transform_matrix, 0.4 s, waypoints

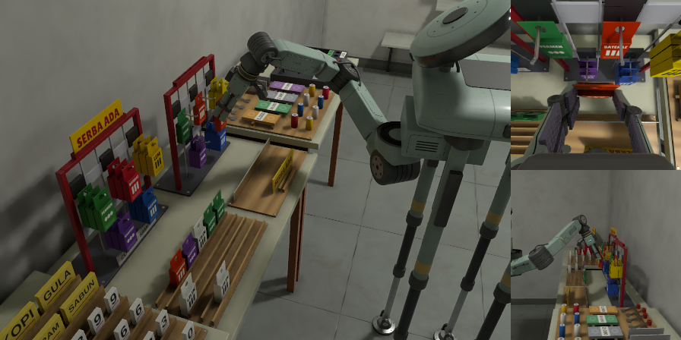R 753 -62 1029, 50 -5 -86, -11 -99 -1, 51. Base. Camera 369 1159 1729, 18 -79 -59, -97 -23 0
matrix: 0.859 -0.114 0.499 0.753 -0.102 -0.993 -0.051 -0.062 0.502 -0.007 -0.865 1.029; gripper: 0.051
base: 0.000 0.000 0.000

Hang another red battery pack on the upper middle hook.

matrix: 0.859 -0.118 0.498 0.772 -0.103 -0.993 -0.057 -0.099 0.502 -0.002 -0.865 1.027; gripper: 0.050
